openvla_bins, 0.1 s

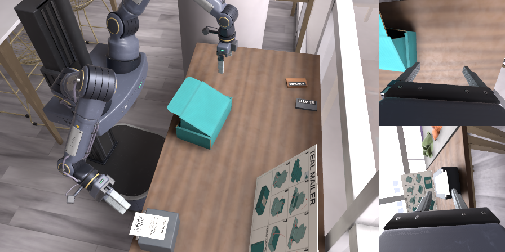R -213 266 1070, 76 65 0, -38 45 81, 50. L 156 -279 1423, 5 61 79, 37 -75 55, 110. Base. Camera 1112, -5 -61 -79

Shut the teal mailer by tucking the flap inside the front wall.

134 115 129 141 134 143 116 127 132 126 124 128 129 254 128 128 128
